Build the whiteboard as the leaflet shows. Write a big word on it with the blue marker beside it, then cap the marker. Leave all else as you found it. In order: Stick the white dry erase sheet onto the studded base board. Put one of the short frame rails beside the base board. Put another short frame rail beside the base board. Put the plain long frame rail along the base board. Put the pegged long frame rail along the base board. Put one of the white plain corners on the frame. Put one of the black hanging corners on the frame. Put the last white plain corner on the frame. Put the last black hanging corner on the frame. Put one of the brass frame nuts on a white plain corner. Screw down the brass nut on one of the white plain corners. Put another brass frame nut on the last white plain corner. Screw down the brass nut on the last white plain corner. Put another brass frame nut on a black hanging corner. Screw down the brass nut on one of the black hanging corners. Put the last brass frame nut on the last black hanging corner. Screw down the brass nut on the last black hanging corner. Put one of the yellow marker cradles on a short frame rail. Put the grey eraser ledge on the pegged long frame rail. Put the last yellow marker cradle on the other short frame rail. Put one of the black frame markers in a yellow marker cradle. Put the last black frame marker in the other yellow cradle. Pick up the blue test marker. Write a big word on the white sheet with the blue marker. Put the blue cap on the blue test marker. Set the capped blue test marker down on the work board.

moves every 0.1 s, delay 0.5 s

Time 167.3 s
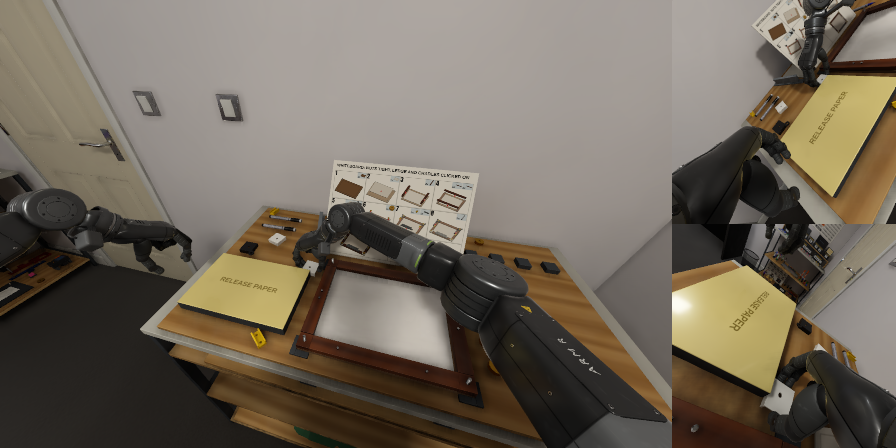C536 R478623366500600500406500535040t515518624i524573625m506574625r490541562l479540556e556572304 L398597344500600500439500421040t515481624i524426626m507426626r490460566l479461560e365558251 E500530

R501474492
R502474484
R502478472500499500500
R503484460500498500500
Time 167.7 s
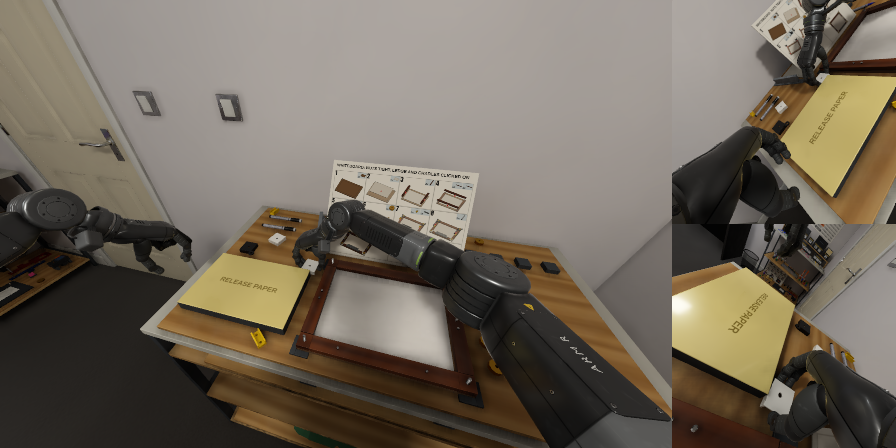C536 R478621366500600500406500535040t515518624i524573625m506574625r490541562l479540556e556571304 L398597344500600500439500421040t515481624i524426626m507426626r490460566l479461560e365558251 E500530

R503491451500497500500e530494496
R503496447500497500500
R503499444499497500500
R503500444499497500500
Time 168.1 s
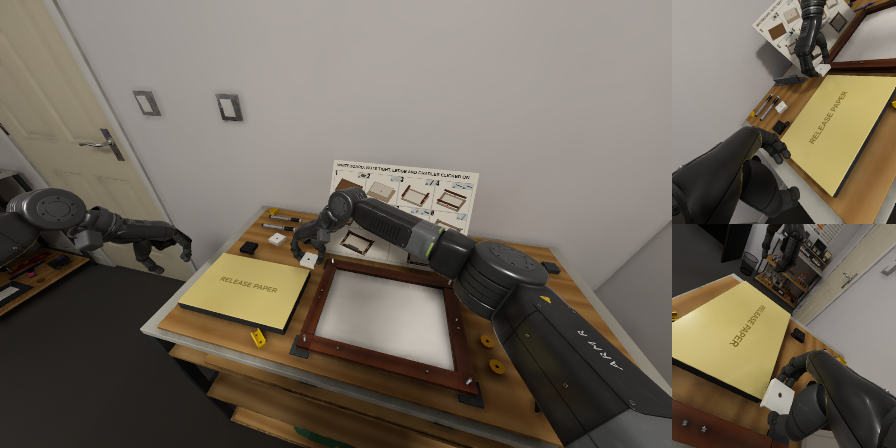C536 R478611362500600500406500535040t515518624i524573625m506574625r490541562l479540556e560566304 L398597344500600500439500421040t515481624i524426626m507426626r490460566l479461560e365558251 E500530

R503501445499497499500
R503502445499497499500e514499496
R503506452499497500500e511501496
R502510462e507505497
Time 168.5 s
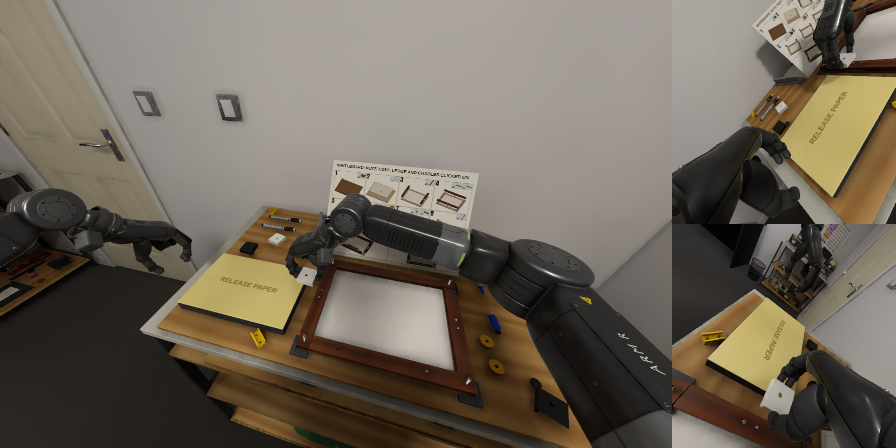C536 R479608342500600501405499532040t515518624i524573625m506574625r490541562l479540556e572564303 L398597344500600500439500421040t515481624i524426626m507426626r490460566l479461560e365558251 E500530

R502512475
R501511486
R501508495
R501505498
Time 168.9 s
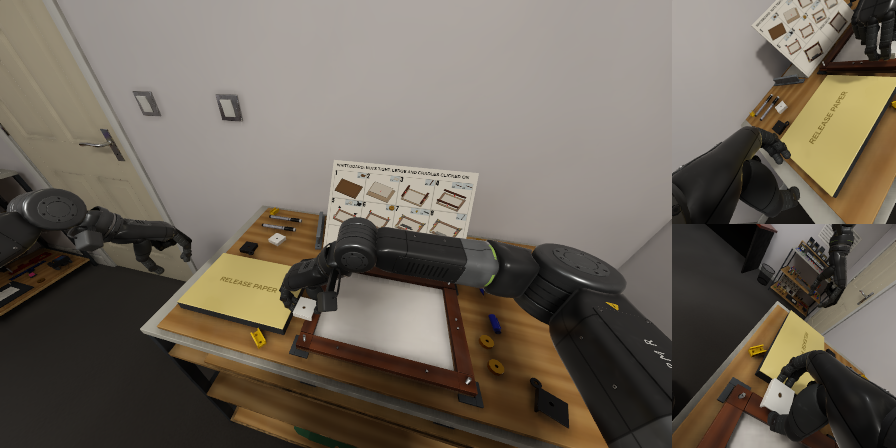C536 R480609317500600500404500527040t515518624i524573625m506574625r490541562l479540556e581564300 L398597344500600500439500421040t515481624i524426626m507426626r490460566l479461560e365558251 E500530

R501501499500499500500
hold
hold
R501500500
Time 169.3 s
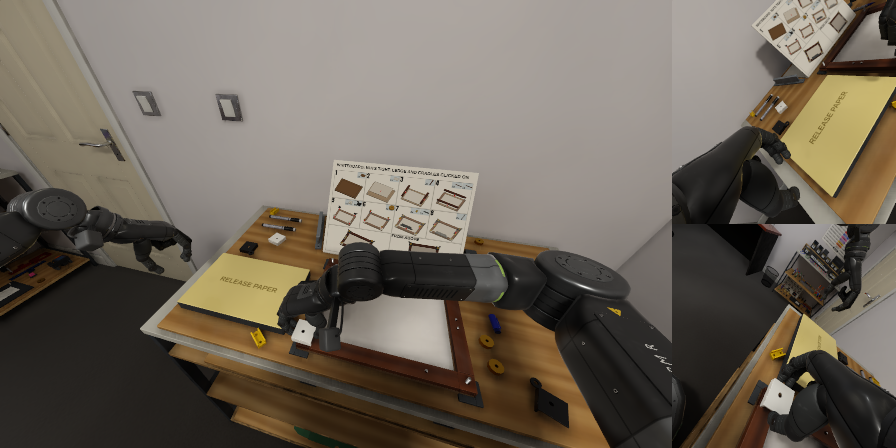C536 R481613310500600500404500527040t515518624i524573625m506574625r490541562l479540556e582566300 L398596344500600500439500421040t515481624i524426626m507426626r490460566l479461560e365558252 E500530

R501501500
R501502500499499499500
R501503500
R501503499
R501504499
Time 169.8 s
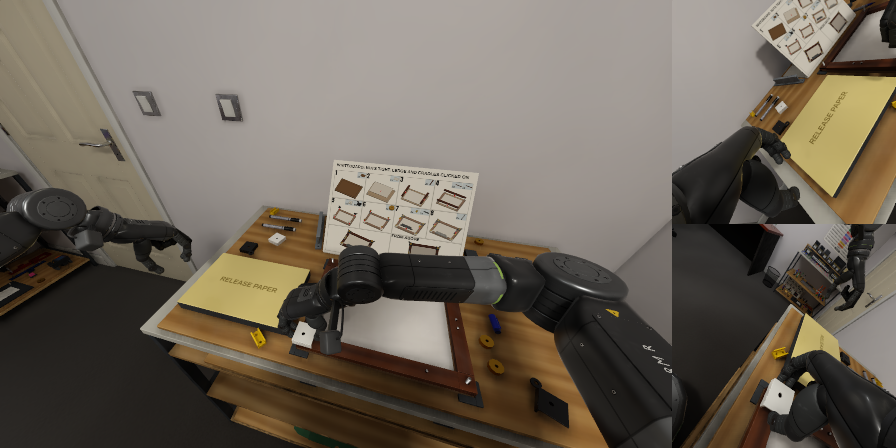C536 R481614310500600500403500526040t515518624i524573625m506574625r490541562l479540556e582567299 L398596344500600500439500421040t515481624i524426626m507426626r490460566l479461560e365558251 E500530

R500503499
R500503499
R500502498
R501502499
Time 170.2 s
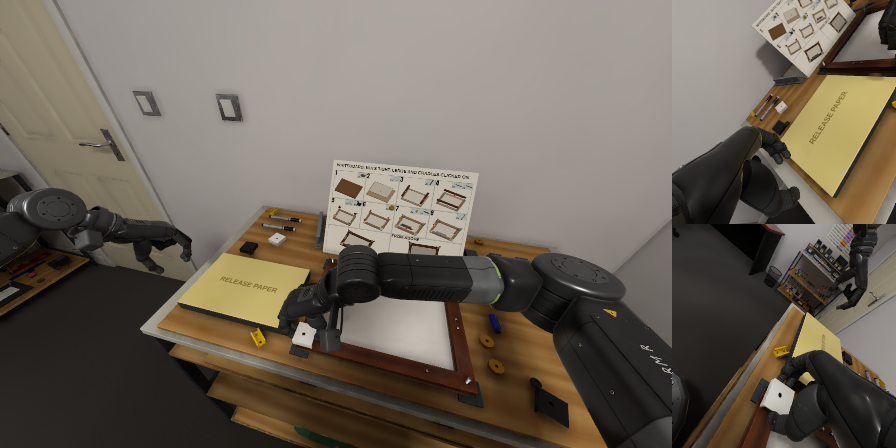C536 R481616311501600499403502525040t515518624i524573625m506574625r490541562l479540556e582568299 L398596344500600500439500421040t515481624i524426626m507426626r490460566l479461560e365558251 E500530

hold
hold
R501499499
hold
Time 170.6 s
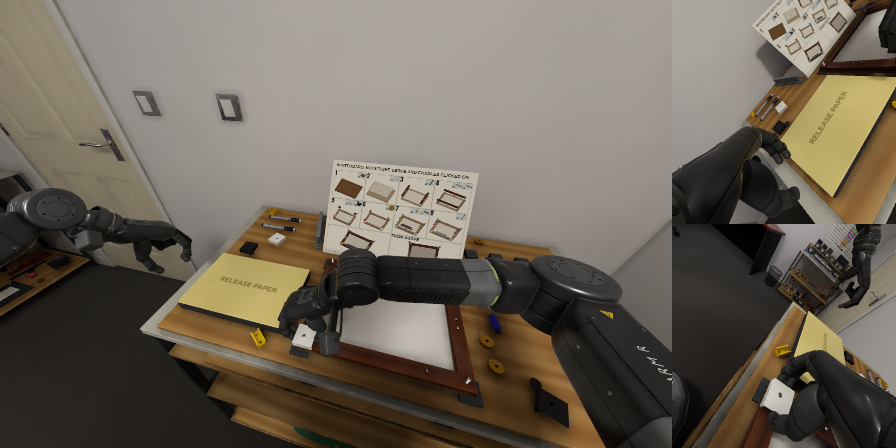C536 R480617311501600499403502525040t515518624i524573625m506574625r490541562l479540556e582569299 L398596344500600500439500421040t515481624i524426626m507426626r490460566l479461560e365558251 E500530

hold
Rt500502500i500499500m500499500
Rt501500500i500499500m500499500
Rt500499500i500501500m500501500
Rt500498500i500502500m500502500
Rt500498500i500503500m500503500
Rt500497500i500503500m500504500
Ri500504500m500504500r500500502l500500501
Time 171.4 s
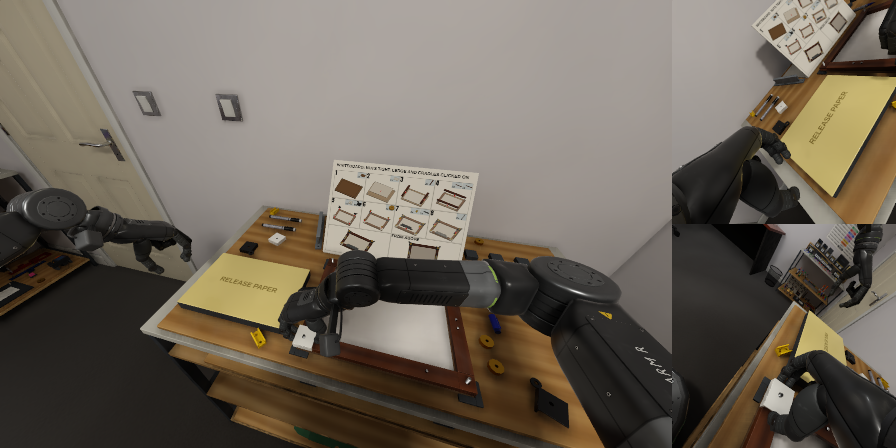C536 R480618310501600499403502525041t515518624i524574625m506574625r490541562l479540556e582569299 L398596344500600500439500421040t515481624i524426626m507426626r490460566l479461560e365558251 E500530

Rl500500502
hold
Rr500500502l500500502
R501496499r500500502
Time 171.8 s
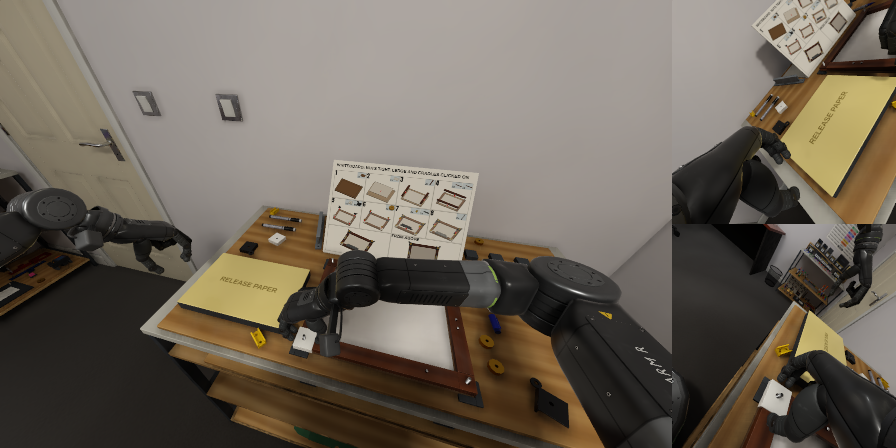C536 R480618310501600499403502525045t515516624i524576625m506576625r490541562l479540556e582569299 L398596344500600500439500421040t515481624i524426626m507426626r490460566l479461560e365558251 E500530

R501492499
R506485498l500499501
R513478496500501500500
R525476493500503500500t500498500i499503500m500502500
R538482489500504500500l501500500
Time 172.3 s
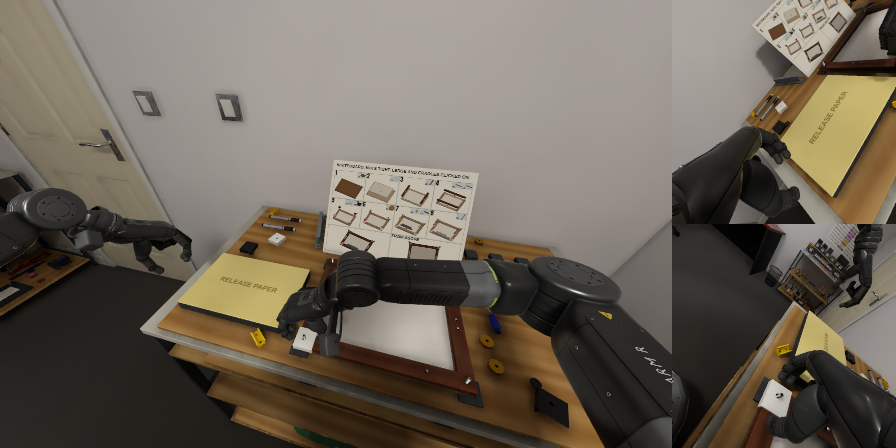C536 R480618310501600499403502525050t515514624i524579625m506580625r490540564l478540558e582569299 L398596344500600500439500421040t515481624i524426626m507426626r490460566l479461560e365558251 E500530

R548489488500505501500e546491476
R553495486500505500500
R554498485500505500500
R555500485500505500500
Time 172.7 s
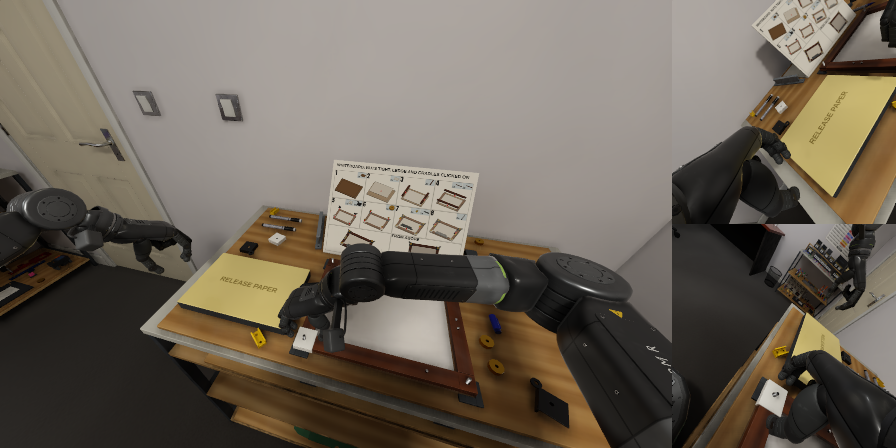C536 R484611310501600499403502526050t515514624i524579625m506580625r490540566l478539560e587565298 L398597344500600500439500421040t515481624i524426626m507426626r490460566l479461560e365558251 E500530

R554500486500505500500
R555499486500506500500
R555499486499506500500
R555499486499505499500
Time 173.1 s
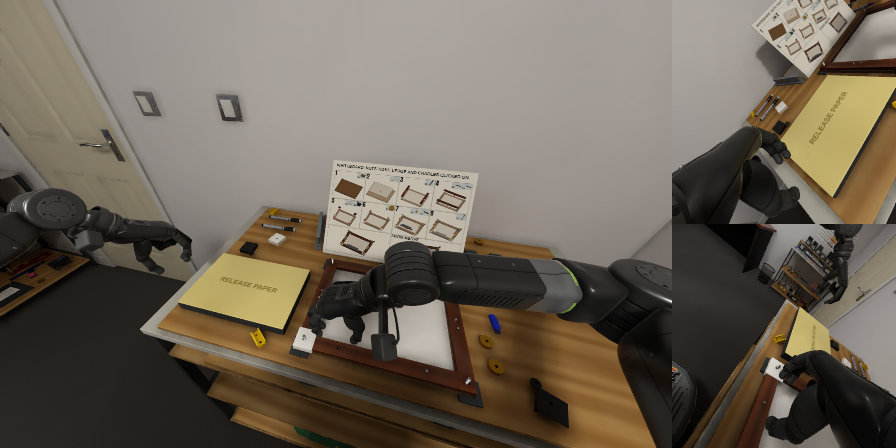C536 R501608306501600499405501532054t515512624i523582625m506581625r490540566l479539560e601563290 L398596344500600500439500421040t515481624i524426626m507426626r490460566l479461560e365558252 E500530

R555499486500505499500
R554500486500505500500
R555500485500506500500
R555499486500506500500
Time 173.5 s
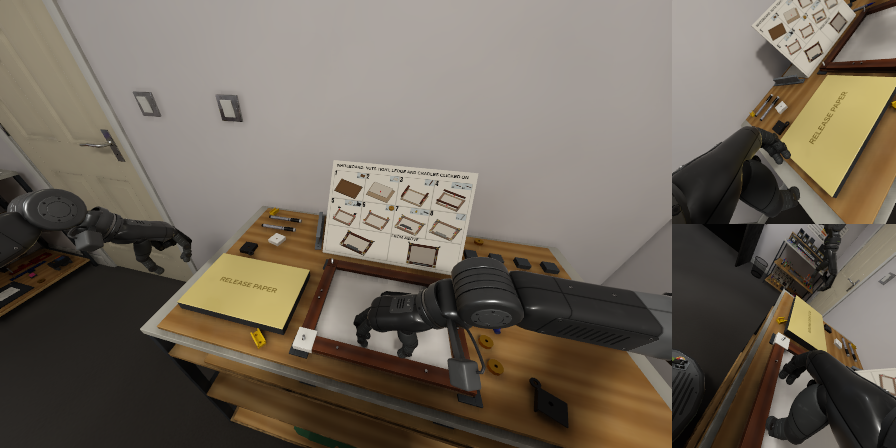C536 R526608299500600500409500541054t515512624i523582625m506581625r490540566l479539560e625561263 L398597344500600500439500421040t515481624i524426626m507426626r490460566l479461560e365558252 E500530

R555499486500505500500
R555500487500505500500e497490441
R554500486500505500500
R554501487500506500500
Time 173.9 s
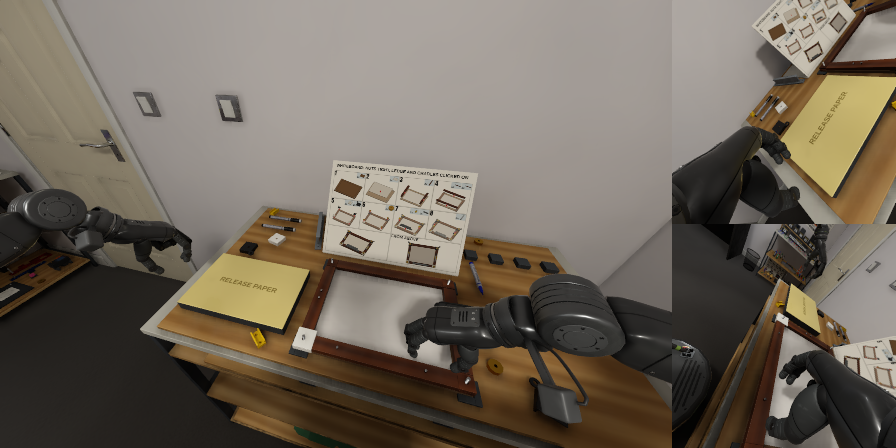C536 R545608294500600500411500546054t515512624i523582625m506581625r490540566l479539560e633558243 L398597344500600500439500421040t515481624i524426626m507426626r490460566l479461560e365558252 E500530

R551504487499505499500
R545509489499504499500
R535512492500503500500
R523514495500502500500
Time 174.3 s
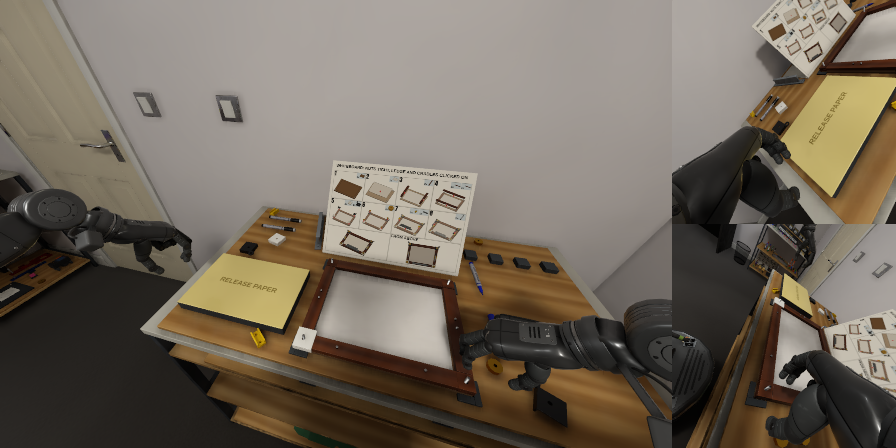C536 R568608289500600500416500553054t515512624i523582625m506581625r490540566l479539560e635552215 L398597344500600500439500421040t515481624i524426626m507426626r490460566l479461560e365558252 E500530

R512511498
R504507500500501499500
R500503500
hold
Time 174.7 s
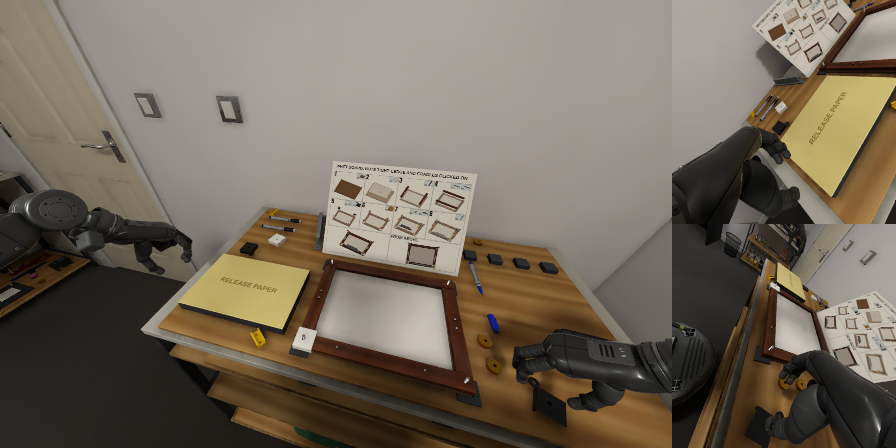C536 R591611283500600500420499560054t515512624i523582625m506581625r490540566l479539560e630550197 L398597344500600500439500421040t515481624i524426626m507426626r490460566l479461560e365558252 E500530

hold
hold
hold
hold
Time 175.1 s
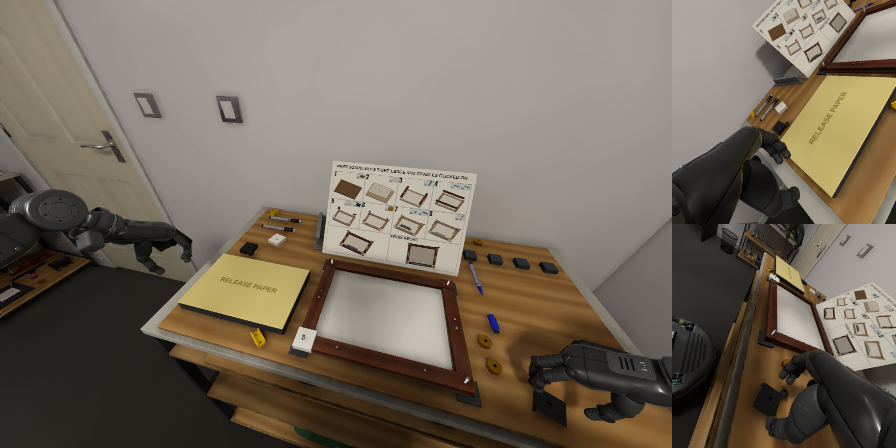C536 R596615282499600501421499561054t515512624i523582625m506581625r490540566l479539560e630549196 L398597344500600500439500421040t515481624i524426626m507426626r490460566l479461560e364558252 E500530

R499500501
hold
hold
R500499501
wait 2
R500503500
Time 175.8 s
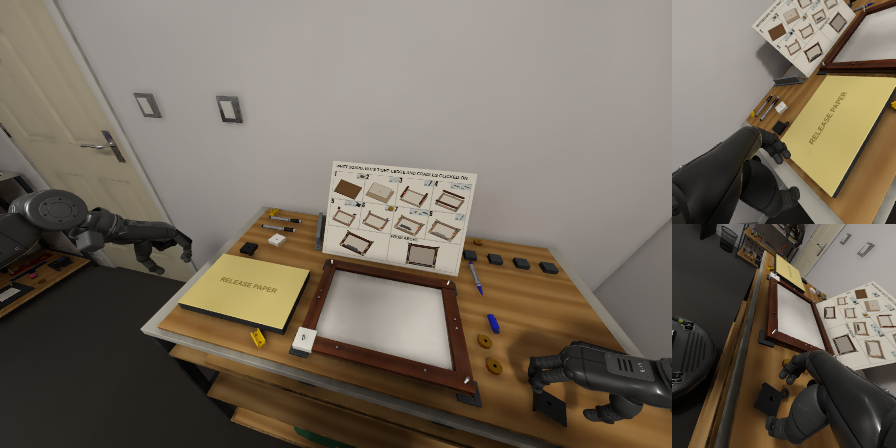C536 R595615282500600501421500562054t515512624i523582625m506581625r490540566l479539560e630549196 L398597344500600500439500421040t515481624i524426626m507426626r490460566l479461560e365558252 E500530

R500507500
R500511499499500500500
R499514499
R499514500
R500511500e501503502
R501507500e500505502
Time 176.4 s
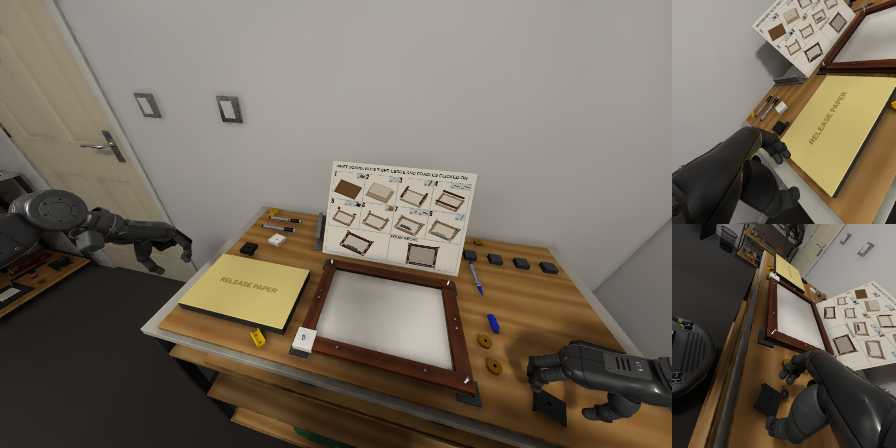C536 R595615282500600501421500562054t515512624i523582625m506581625r490540566l479539560e630549196 L398597344500600500439500421040t515481624i524426626m507426626r490460566l479461560e365558252 E500530

R500505500
hold
hold
hold
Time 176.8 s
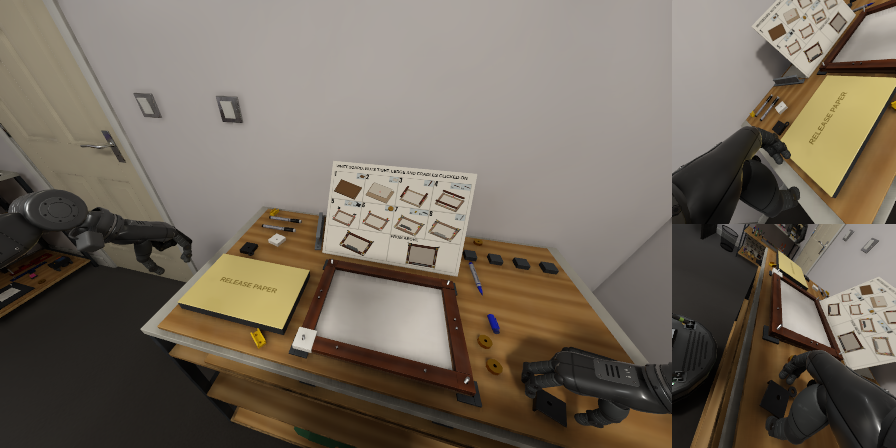C536 R595621282500600500421500562054t515512624i523582625m506581625r490540566l479539560e631550198 L398597344500600500439500421040t515481624i524426626m507426626r490460566l479461560e365558252 E500530

Rt500506500i500495500m500495500
Ri500490500
Ri500495500m500495500
Rt500504500i500495500m500495500
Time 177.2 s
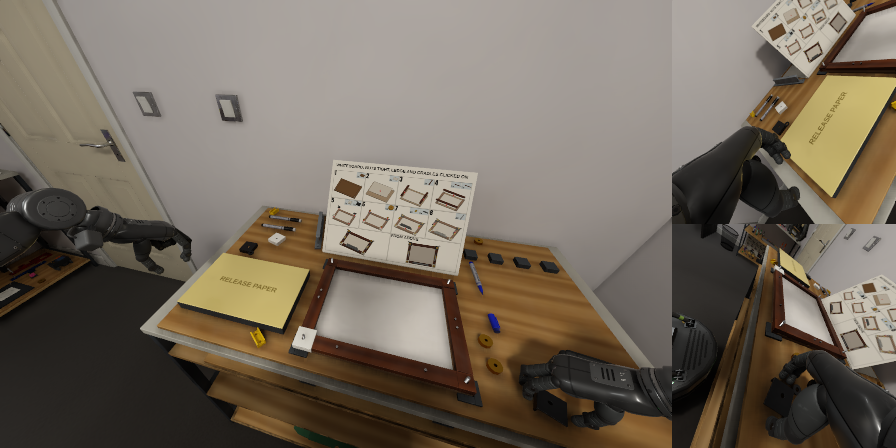C536 R595623282500600500421500562054t515512624i523582625m506581625r490540566l479539560e631550198 L398596344500600500439500421040t515481624i524426626m507426626r490460566l479461560e364558252 E500530

Rt500504500i500497500m500495500
hold
Ri500499500m500499500l500500499
Rr500500498l500500498
Rr500500497
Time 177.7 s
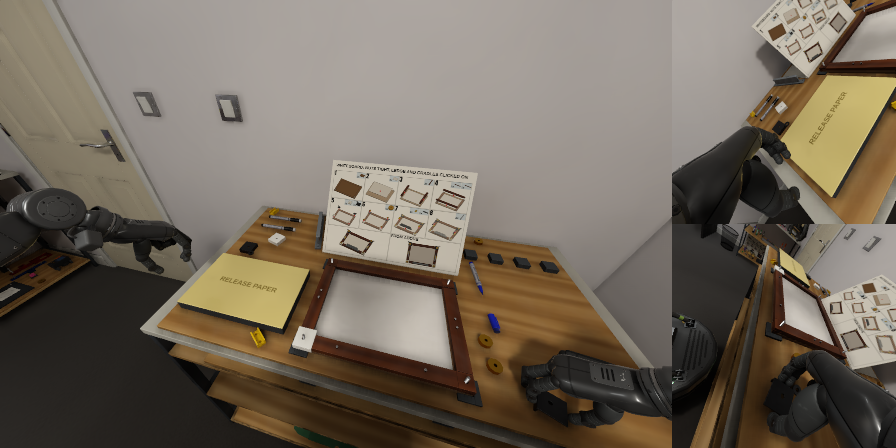C536 R595623282500600500421500562043t515517624i523575625m506577625r490540566l479539560e631550198 L398596344500600500439500421040t515481624i524426626m507426626r490460566l479461560e364558252 E500530

Rt500505499i500498499m500498499l500500498
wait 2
R500496501r500501499l500501499
R500491501
R498483502
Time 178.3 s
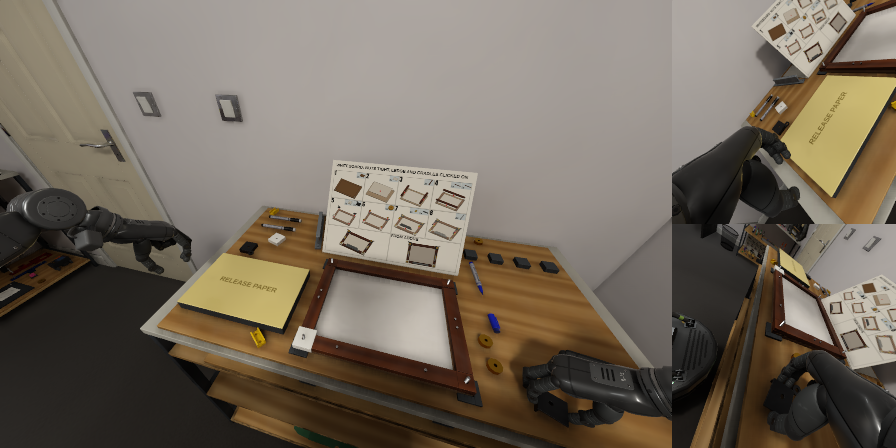C536 R595623282500600500421500562041t515518625i523574626m506574626r490540564l479539558e631550198 L398596344500600500439500421040t515481624i524426626m507426626r490460566l479461560e364558252 E500530

R495476504500499500500
R487472511500498500500
R479473518500497500500
R470480526500496500500
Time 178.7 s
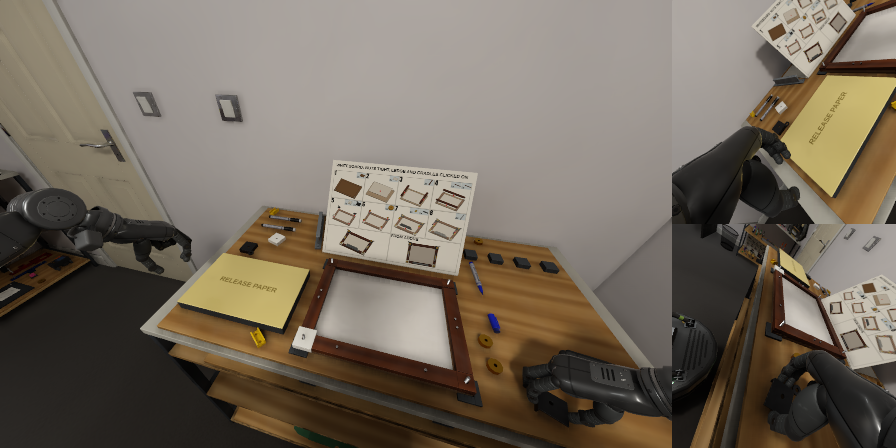C536 R595622282500600500421500562040t515519624i524574625m507574625r490541563l479539557e631550198 L398596344500600500439500421040t515481624i524426626m507426626r490460566l479461560e364558252 E500530

R464488532500496500500
R460495535500496500500
R458498536500496500500
R457499536500495500500
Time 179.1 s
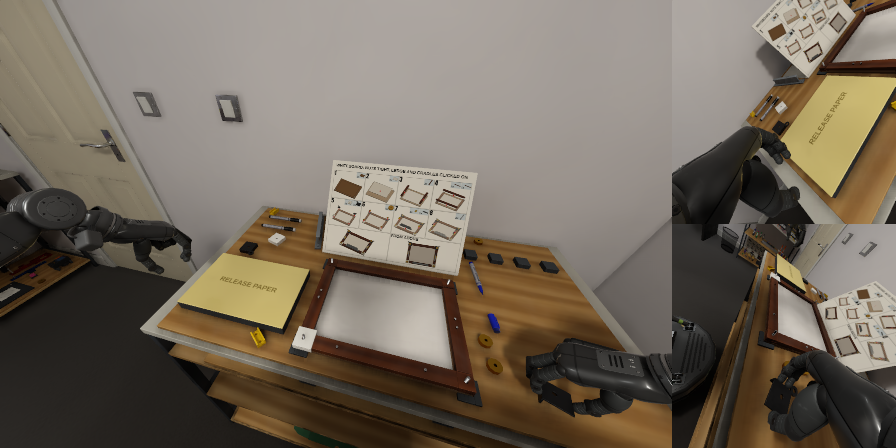C536 R593614284500600500421500561040t515519624i524574625m507574625r490541562l479540556e631550199 L398596344500600500439500421040t515481624i524426626m507426626r490460566l479461560e364558252 E500530

R458499536500495500500
R458499536501495500500
R459499535501496500500t502503500i500497500m500499500e485507558
R458499535501495500500e480504558
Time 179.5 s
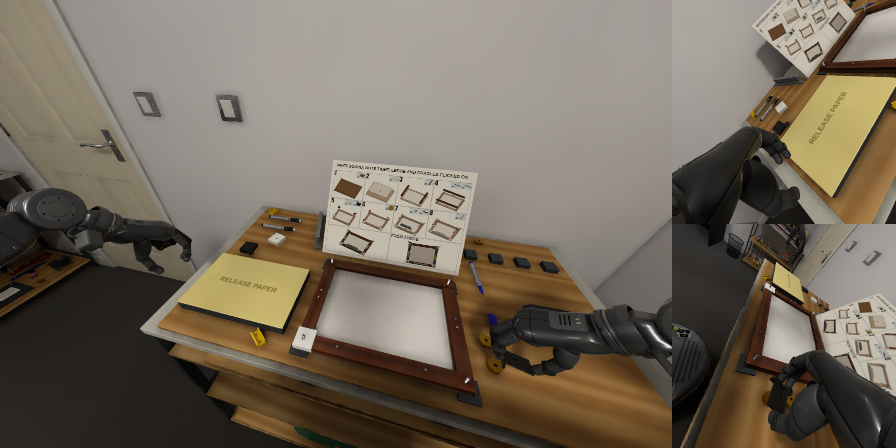C536 R579608296500600500417500556039t515520624i524574625m506572625r490541562l479540556e635553216 L398596344500600500439500421040t515481624i524426626m507426626r490460566l479461560e365558252 E500530

R458499535501495499500e476503556
R458500535501495500500e473505552
R459499535501496500500
R459499535501496500500
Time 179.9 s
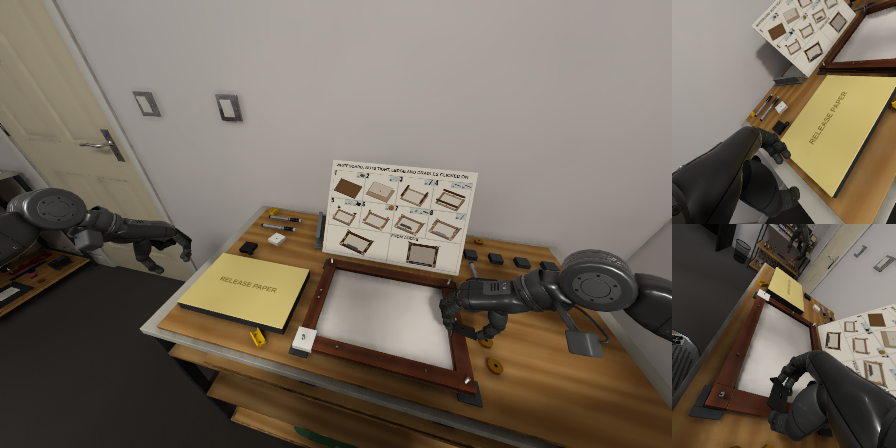C536 R561608311501600499413501550039t515520624i524574625m506572625r490541562l479540556e633558243 L398596344500600500439500421040t515481624i524426626m507426626r490460566l479461560e365558252 E500530

R459498535501495500500
R459498534501495500500
R459498535501495500500
R459499535501496500500e455499533
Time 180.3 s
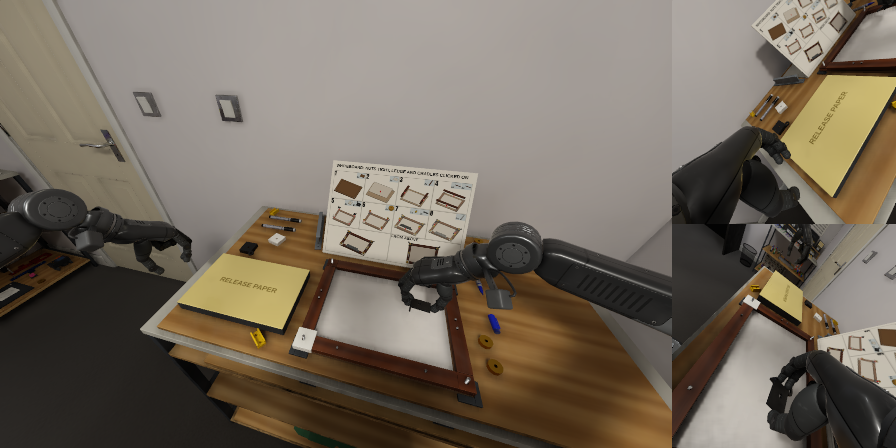C536 R541608328501600499410501543038t516519624i524574625m506571625r490541562l479540556e620560271 L398597344500600500439500421040t515481624i524426626m507426626r490460566l479461560e365558252 E500530

R459499535501496500500e451500531
R459500534501495500500e449500527
R461503533501495500500
R466506530501496500500
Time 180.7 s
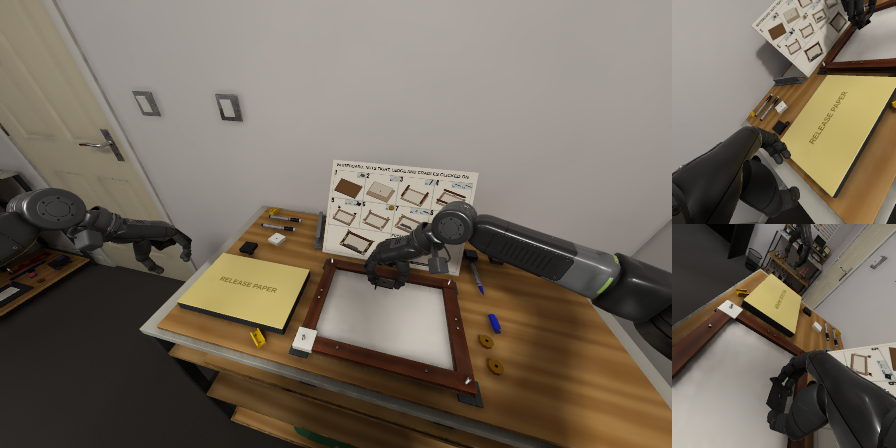C536 R526608341502600499407502537038t516519624i524574625m506571625r490541562l479540556e608561285 L398596344500600500439500421040t515481624i524426626m507426626r490460566l479461560e365558251 E500530

R471511525501497500500
R482512516
R491511509501499501500
R498507504
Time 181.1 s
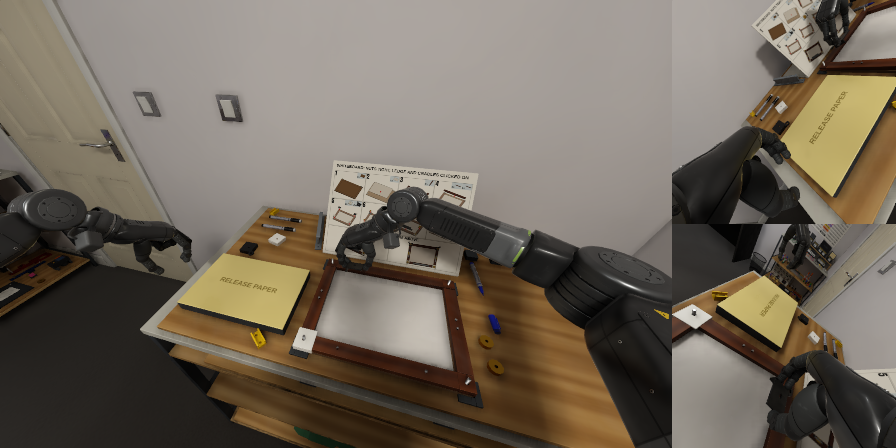C536 R506608358502600499405502530038t516519624i524574625m506571625r490541562l479540556e582562300 L398597344500600500439500421040t515481624i524426626m507426626r490460566l479461560e365558251 E500530

R501504500501500500500
hold
R502500499501500500500
hold
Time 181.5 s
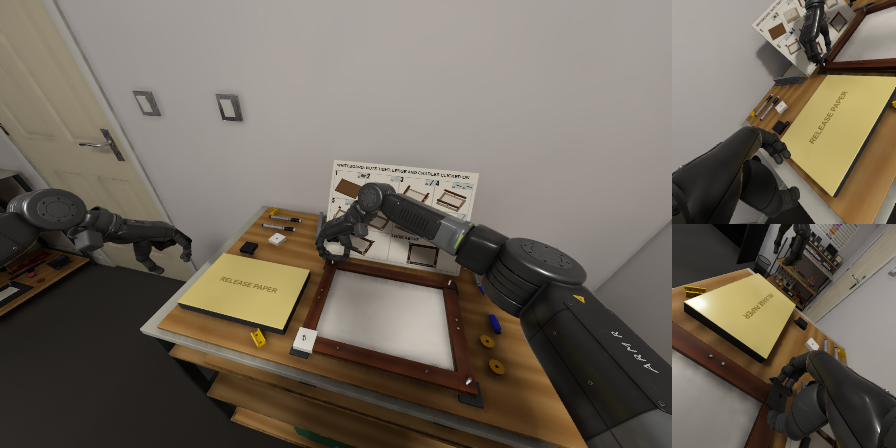C536 R496613367502600500404502527038t516519624i524574625m506571625r490541562l479540556e568564304 L398597344500600500439500421040t515481624i524426626m507426626r490460566l479461560e365558251 E500530

hold
hold
R501500499501500500500t499504500i499497500
R501500499503500500500
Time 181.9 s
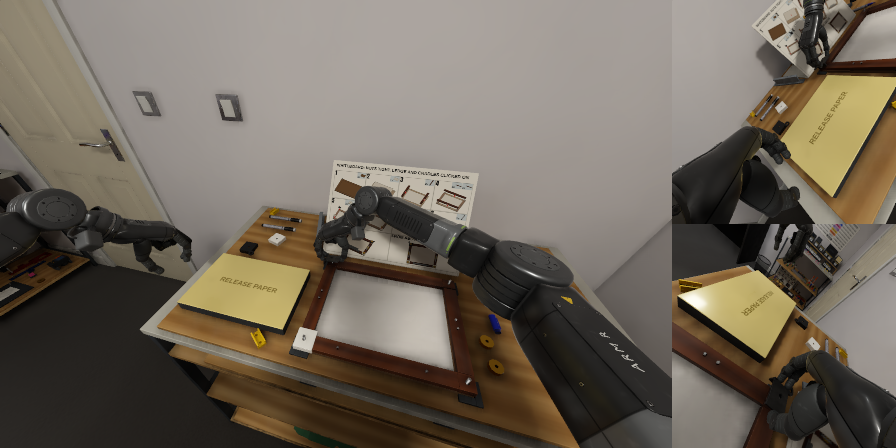C536 R495614368502600501403502526038t516519624i524574625m506571625r490541562l479540556e567565304 L398596344500600500439500421040t515481624i524426626m507426626r490460566l479461560e365558251 E500530

R502499499505500500500
R502499498507500500500
R501499498508500500500
R501499498509500500500
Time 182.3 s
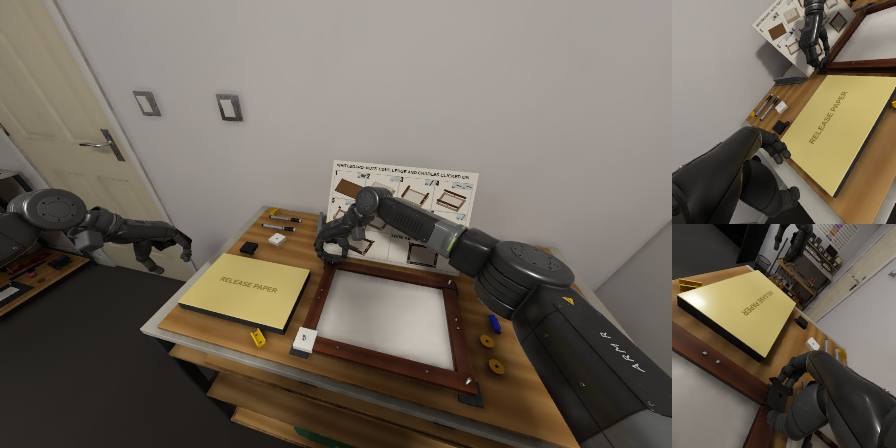C536 R495615368502600501403501526038t516519624i524574625m506572625r490541562l479540556e568565304 L398597344500600500439500421040t515481624i524426626m507426626r490460566l479461560e365558251 E500530

R501498498510500500500e511496498
R501498498510501500500
R501498498509500500500
R501499498509500500500
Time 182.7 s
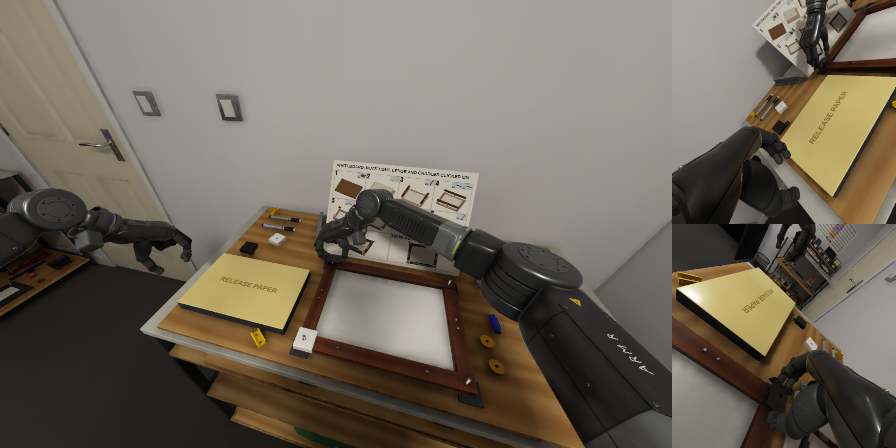C536 R495615368502600507403500526038t515520625i524574626m506572625r490541562l479540556e570566303 L398597344500600500439500421040t515481624i524426626m507426626r490460566l479461560e365558251 E500530

R501499498509500500500
R501499498508500500500
R501499498505500500500
R501500498504500500500
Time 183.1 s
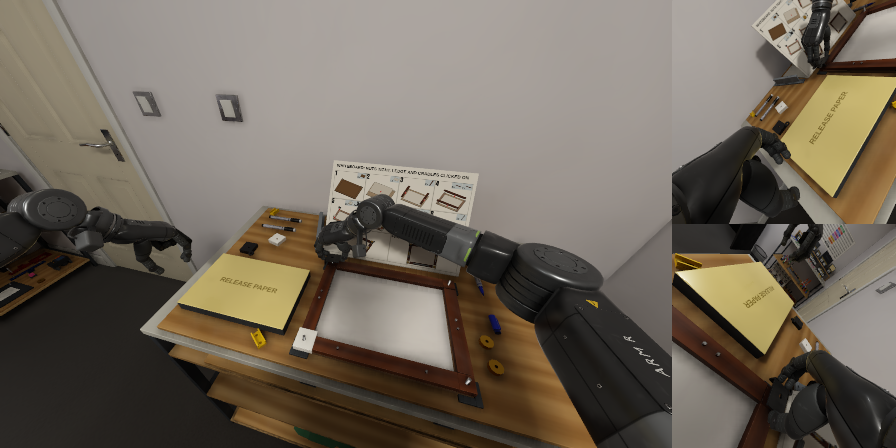C536 R495615368502598521404497526038t515520625i524574626m506571625r490541562l479540556e576565302 L398597344500600500439500421040t515481624i524426626m507426626r490460566l479461560e365558251 E500530

hold
hold
Rt502503499
hold
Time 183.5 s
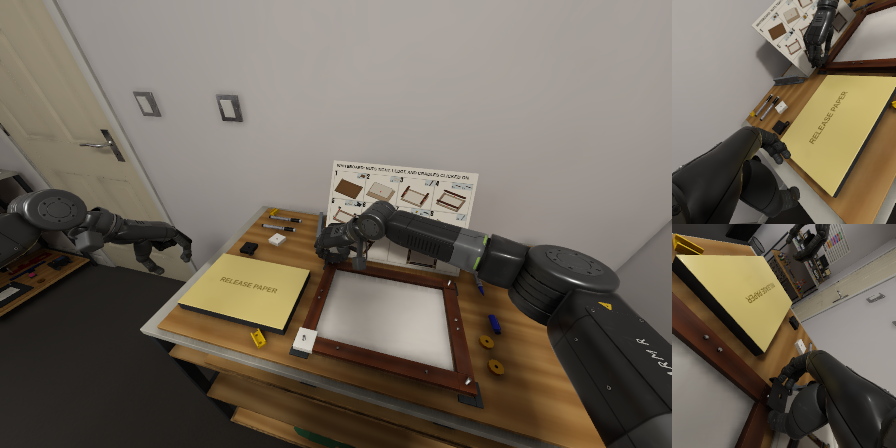C536 R495615368502594534404493526038t515520625i524574626m506571625r490541562l479540556e580565301 L398597344500600500439500421040t515481624i524426626m507426626r490460566l479461560e365558251 E500530

hold
hold
hold
R502498498
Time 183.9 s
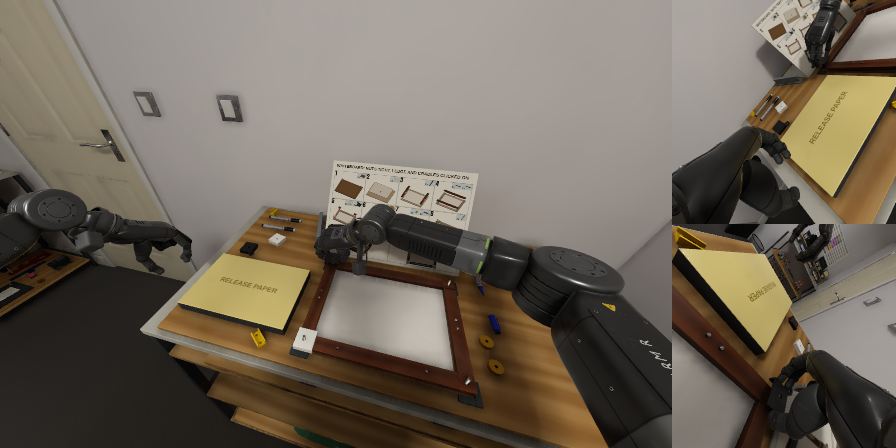C536 R495615368503593536404493525038t515520625i524574626m506571625r490541562l479540556e581565300 L398597344500600500439500421040t515481624i524426626m507426626r490460566l479461560e365558251 E500530

hold
hold
hold
R500499498501500500500
hold
